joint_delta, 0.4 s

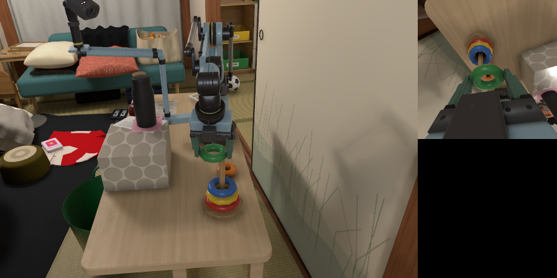R joints 14 31 95 1 105 6, 413 -98 843, -24 8 -97, -34 -94 0, 73. Camera 1140 -246 1308, -85 16 -50, 20 98 -3

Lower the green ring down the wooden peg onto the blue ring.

R477478514509501524490
